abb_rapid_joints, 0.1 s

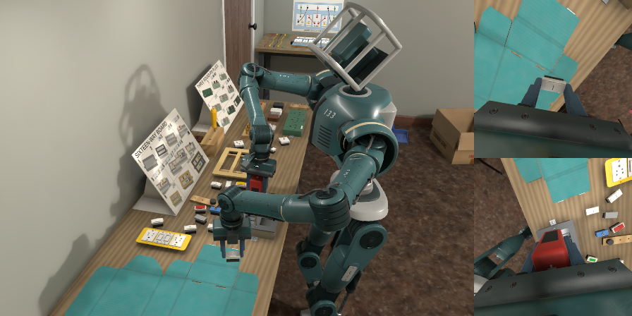R joints 104 2 -106 102 -83 67 31, 354 90 209, 6 11 -99, 92 -39 2, 42. L joints 96 59 -113 102 -90 72 -48, 447 308 141, 0 0 -100, -100 0 0, 44. Torso joints 475. Base. Camera 467 1213 1047, -4 -85 -53, -100 5 -2
T_ROB_R: MoveAbsJ [104.4,1.9,-105.8,101.8,-83.1,66.8,30.5], vmax, fine, tool0;
T_ROB_R: g_MoveTo 41.8;
T_ROB_L: MoveAbsJ [96.4,59.4,-113.3,102.4,-90.4,71.9,-47.6], vmax, fine, tool0;
T_ROB_L: g_MoveTo 43.7;
Set_torso [475.0];
Set_base [0.0,0.0,0.0];

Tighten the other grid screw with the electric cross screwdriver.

T_ROB_R: MoveAbsJ [104.6,2.0,-105.7,101.9,-83.0,66.8,30.8], vmax, fine, tool0;
T_ROB_R: g_MoveTo 27.0;
T_ROB_L: MoveAbsJ [96.5,59.4,-113.3,102.5,-90.4,72.0,-47.5], vmax, fine, tool0;
T_ROB_L: g_MoveTo 30.0;
